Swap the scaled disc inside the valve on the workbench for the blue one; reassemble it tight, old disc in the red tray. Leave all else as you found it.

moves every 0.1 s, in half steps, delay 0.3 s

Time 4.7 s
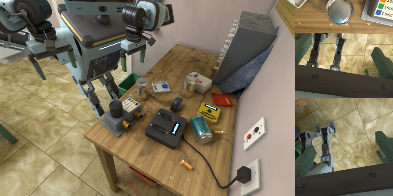C543 R420587371499600499435499424110e345546377 L491594404500600500435500424110e527552470

hold
R500494500 L500494500e504508495
R499480502e496480505 L500480500e506516487
R499464502498500499500e495464509 L498462501498500499500e504512485
R499452502e497452512 L498450501e498504485
R498450501e497450510 L498450501e493492488
R498456499501500498500e496452507 L500456500501500498500e492486492
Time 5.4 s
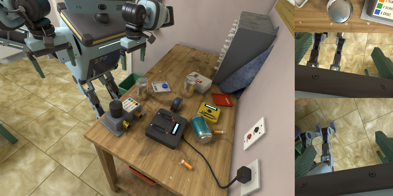C543 R420583371500600499435499424110e345544377 L491590404500600499435499424110e528554469

R501458498e496450507 L500456500e491482493
R500460500e498448508 L500460500e491482495
R500462500e500448506 L500464500e491486495
R502468499e501448504 L502472499e488490497
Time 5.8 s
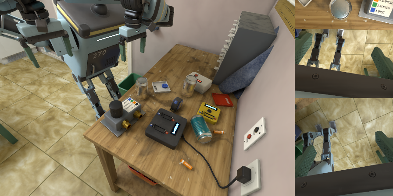C543 R420573371501600499435499424110e344533380 L491579404501600499435499424110e527553467

R503484497501500502500e502456501 L502486499501500502500e490502497
R503500497 L501502496e495516495
hold
L500502500
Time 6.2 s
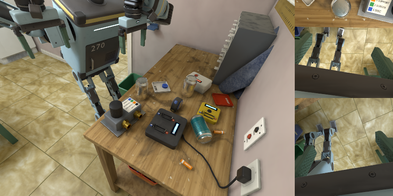C543 R420565371500600499435499424110e343522381 L491572404501600499435500424110e525549466

hold
hold
E506501
R500500500 E527507
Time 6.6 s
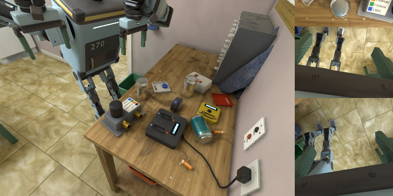C543 R420565371499600499435499424110e344519381 L491573404500600499435499424110e524551465

E557516
E584523
E593525
E581522
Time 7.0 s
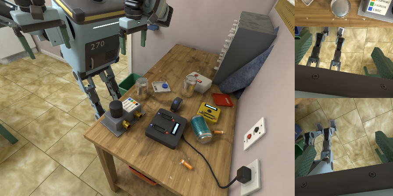C543 R420565371499600499435499424110e344519381 L491573404500600499435499424110e524551465

E551514
hold
hold
hold
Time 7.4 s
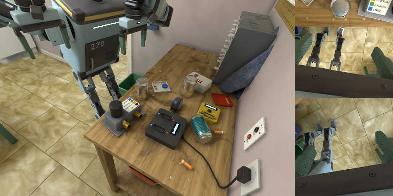C543 R420565371499600499435499424110e344519381 L491573404500600499435499424110e524551465

hold
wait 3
Le503474511
Le505450521
Le502446521
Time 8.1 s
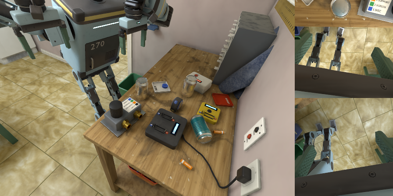C543 R420565371500600499435499424110e344519381 L491573404500600499435499424110e524551465

Le499448521
Le495446520
Re500498500 Le491448519
Le488450519
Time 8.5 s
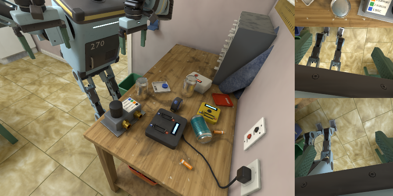C543 R420566371499600499435499424110e344519381 L491573404500600499435500424110e525543468

Le485454516
L500498500e486464512
Le494488503
hold
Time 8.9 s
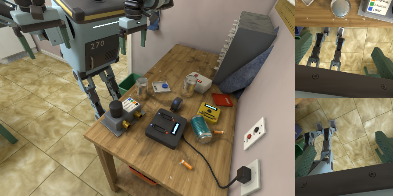C543 R420566371499600499435499424110e344519381 L491573404500600499435499424110e523532473

hold
hold
hold
B501497499
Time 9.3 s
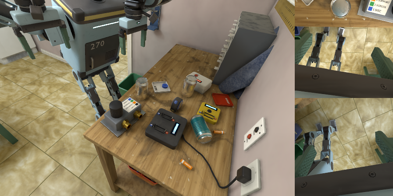C543 R420565371499600499435499424110e344519381 L491573404500600499435499424110e521528474

B504492496
B507486493
B509480491
B511475489
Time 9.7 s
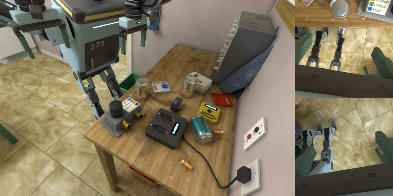C543 R419565370499600499435499424110e343519380 L490572403500600499435499424110e521528472

B513471486
B514468484
B515466484
B516465484
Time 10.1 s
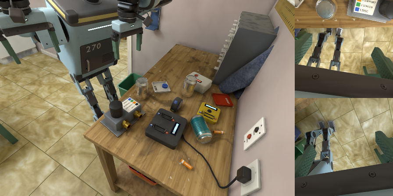C543 R413565360499600499433499426110e339519374 L485573391500600499432499426110e518528462

B516466484
B515467484
B514469485
B512472487
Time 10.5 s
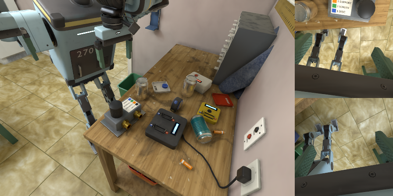C543 R402565345500600499429499430110e328519362 L475573372500600499429499430110e512528442

B510477489
B508482491
B506488494
B503494497
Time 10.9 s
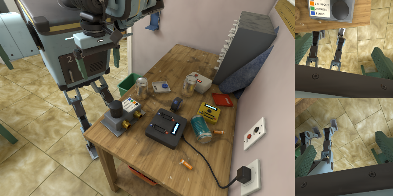C543 R392565332500600499426499433110e318519352 L466573356500600499426500433110e506528423

hold
hold
hold
hold
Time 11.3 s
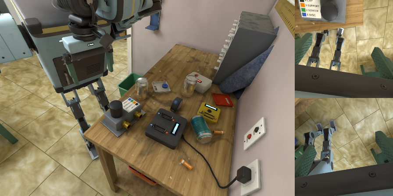C543 R388566327500600500425499434110e314519348 L462573350500600500425500434110e503528415

hold
hold
hold
hold
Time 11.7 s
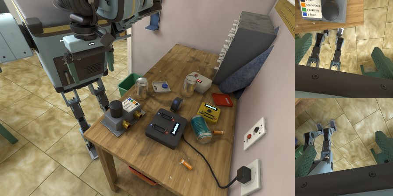C543 R388565328499600499425499434110e314519348 L463573351500600499425499434110e503528416

R505508489495496494500 L503506500500526500490
R511516474488490486500 L506514502501554498500
R519528452477482477500 L509520501501576498500
R525538437470476469500 L509522501500588500500e515524496
R528538436471476465500 L510524502502586501500e516522499
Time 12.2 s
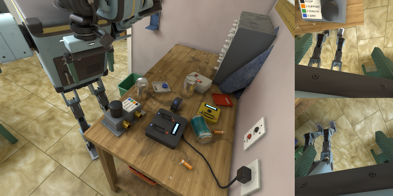C543 R388566327501600498426499433110e313520348 L463573351500600499420499440110e503529415

R526534442473478466500 L510520502500580500500
R522528452478480472500e491652450 L506516502500566500500
R517520468487484481500e521664439 L504512501500546500500
R516514477490490486500e546652445 L504508501500534500500
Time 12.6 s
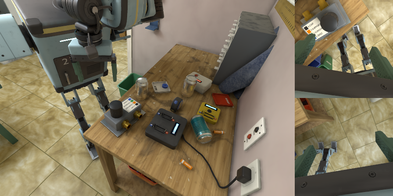C543 R393573315524595481437501422110e306538342 L465578351500600500400500497100e507534415

R512514479491492489500e552632461 L504508501500530500500
R508514481492492487500 L503508502500528500500
R507514480492492487500 L503508502500528500500
R509514477490492486500 L504508501500534500500
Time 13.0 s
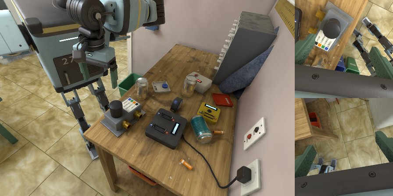C543 R398578307543586474448501415110e310572330 L466581351500600499407500536100e509538414

R521522463487484474500 L506514502500556500500
R529534449484478464500 L509522501502582501500e510522500
R533546450486488471500 L512526501500594500500e512520501
R537554462492502484500 L510524502500596500500
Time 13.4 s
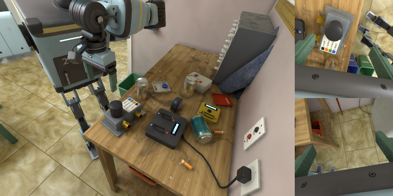C543 R400580302554579472453500412110e317591328 L467582352500600499418500557100e510540414

R542560483502518504500 L511522505500596500500
R543568501512532521500e514486480 L512526504500596500500
R542566510516540529500e529472462 L510524502500596500500
R540564516521540532500e555476453 L510524502500596500500
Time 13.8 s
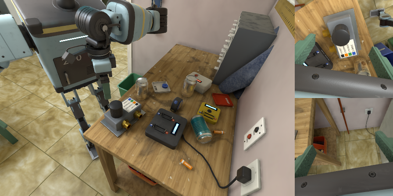C543 R407590292571564470461500408110e324612335 L469587352500600500471500596100e513545414

R543550526526532533500e586486448 L510524502500592500500
R549534535529522535500e604484446 L510522502500588500500
R548510539527504534500e606474450 L510522502500582500500
R546484542527488531500e589448453 L509518501500578500500
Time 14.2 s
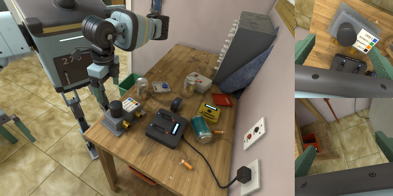C543 R417606295544582463436501424110e336608325 L472593353500600500550500586100e516553415

R545472544525480530500e568416452 L508520503500576500500
R543464543524476529500e557394457 L508518503500576500500
R540464540524476529500e556394469 L508520503499578502500
R531468532517482524500e550412481 L509518501499574502500
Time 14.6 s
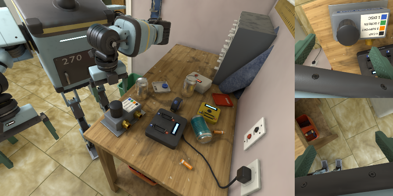C543 R427608302524595479433500425110e352602317 L474598353500600500588500547100e517556415

R524478522512486518500e537438489 L507516500500564500500
R512488511508492510500e521468495 L504512501500540500500
hold
L500498500500502500500
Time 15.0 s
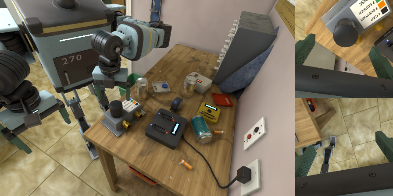C543 R435600310504600497446499416110e364580310 L475602354500600500600500492100e519559416

R500502500
hold
hold
L499508502500498500500
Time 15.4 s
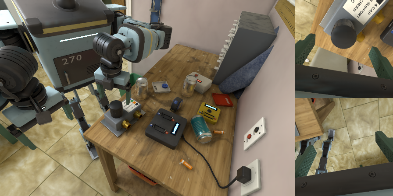C543 R437599312499600500449500414110e367576309 L476603354500600500596500474100e519561416

L499520502500496500468
L499538502500496500500
L500552500
L500560500500498500500e503526502
